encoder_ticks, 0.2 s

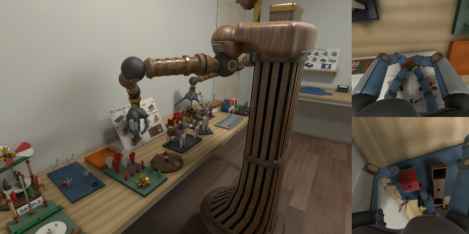R joints 57 78 -109 87 74 -64 -81, 737 -405 47, 14 0 -99, -45 89 -6, 86, tips 0 -53 179, 146 0 157, 0 52 179, -146 0 157. L joints 60 92 -117 105 85 -64 -4, 628 373 112, -1 0 -100, -65 76 0, 33, tips 0 26 178, 27 0 178, 0 -27 178, -26 0 178. Torso joints 386. Base. Camera -379 1232 711, 58 -73 -35, -79 -61 -2
2698,2935,803,3033,2886,1325,1121,86,0,-53,179,146,0,157,0,52,179,-146,0,157,2727,3098,722,3241,3020,1321,2001,33,0,26,178,27,0,178,0,-27,178,-26,0,178,386,0,0,2048

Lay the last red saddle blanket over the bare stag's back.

2696,2932,797,3028,2883,1334,1123,87,0,-53,179,146,0,157,0,53,179,-146,0,157,2727,3099,722,3241,3020,1321,2001,31,0,24,177,24,0,177,0,-24,177,-22,0,177,386,0,0,2048
